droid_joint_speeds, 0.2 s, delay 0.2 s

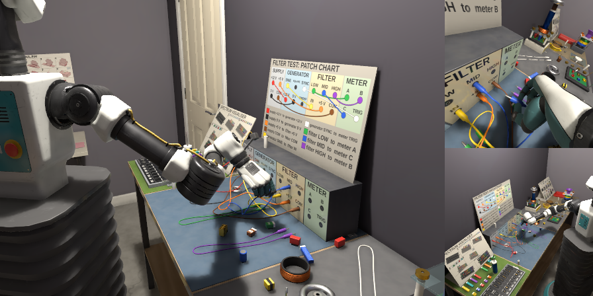R joints -11 56 103 18 -104 145, 306 -605 112, 26 -21 -94, -66 -75 -2, 0, tips 18 35 106, 19 56 108, 7 45 62, -10 43 56, -22 42 50. Torso joints 446. Base. Camera -745 -665 637, 93 18 -32, 18 -98 -3

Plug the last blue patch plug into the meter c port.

[0.21, -0.18, -0.82, -0.17, 0.40, -0.16, 0.99, 0.000, 0.018, -0.010, 0.000, -0.019, -0.014, 0.000, 0.000, 0.000, 0.000, 0.000, 0.000, 0.000, 0.000, 0.000, 0.000, 0.000, 0.000, 0.00]
